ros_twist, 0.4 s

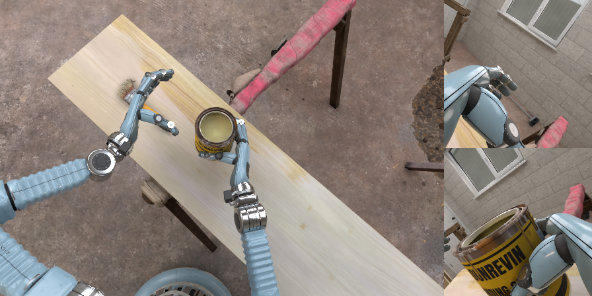R 508 304 896, -27 91 -31, 96 29 0, 101, tips 16 36 129, 24 154 127, 6 154 127, -12 154 122, -28 151 107. L 488 426 982, 71 -63 -31, -66 -75 1, 108, tips 16 -9 119, 25 -171 118, 6 -171 118, -11 -171 113, -28 -167 91. Camera 260 82 1940, 22 17 -96, 67 -74 3

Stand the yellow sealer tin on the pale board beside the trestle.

right_twist: {linear: {x: -0.046, y: -0.013, z: -0.091}, angular: {x: 0.00, y: 0.00, z: 0.00}}
right_gripper: {position: 0.086}
right_thumb: {thumb_x: 0.000, thumb_y: 0.000, thumb_z: 0.000}
right_index: {index_x: 0.000, index_y: 0.000, index_z: 0.000}
right_middle: {middle_x: 0.000, middle_y: 0.000, middle_z: 0.000}
right_ring: {ring_x: 0.000, ring_y: 0.000, ring_z: 0.000}
right_little: {little_x: 0.000, little_y: 0.000, little_z: 0.000}
left_twist: {linear: {x: -0.022, y: 0.079, z: 0.008}, angular: {x: 0.00, y: 0.00, z: 0.00}}
left_gripper: {position: 0.108}
left_thumb: {thumb_x: 0.000, thumb_y: 0.000, thumb_z: 0.000}
left_index: {index_x: 0.000, index_y: 0.000, index_z: 0.000}
left_middle: {middle_x: 0.000, middle_y: 0.000, middle_z: 0.000}
left_ring: {ring_x: 0.000, ring_y: 0.000, ring_z: 0.000}
left_little: {little_x: 0.000, little_y: 0.000, little_z: 0.000}
